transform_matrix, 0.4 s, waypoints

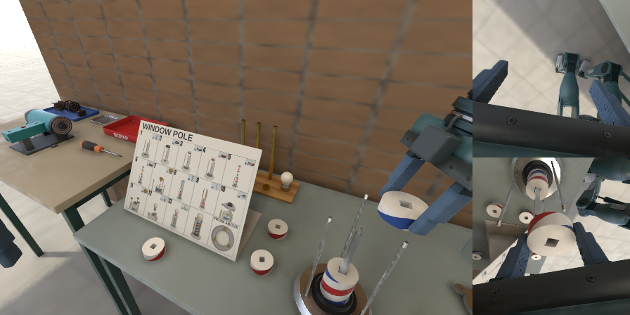R 315 -280 317, 2 29 -96, -100 10 0, 57. L 330 309 291, -1 0 -100, 0 -100 0, 110. Base. Head -8 32. Camera 118 -12 545, 84 -12 -53, -14 -99 0
right matrix: -0.092 -0.995 0.024 0.315 -0.952 0.096 0.291 -0.280 -0.292 0.004 -0.956 0.317; gripper: 0.057
left matrix: 1.000 0.000 -0.006 0.330 0.000 -1.000 -0.002 0.309 -0.006 0.002 -1.000 0.291; gripper: 0.110
base: 0.000 0.000 0.000
head: -0.136 0.559

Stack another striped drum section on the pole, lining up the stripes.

right matrix: -0.091 -0.995 0.028 0.341 -0.949 0.095 0.302 -0.257 -0.303 0.001 -0.953 0.315; gripper: 0.056
left matrix: 1.000 0.001 0.000 0.330 0.001 -1.000 0.000 0.309 0.000 0.000 -1.000 0.290
base: 0.000 0.000 0.001
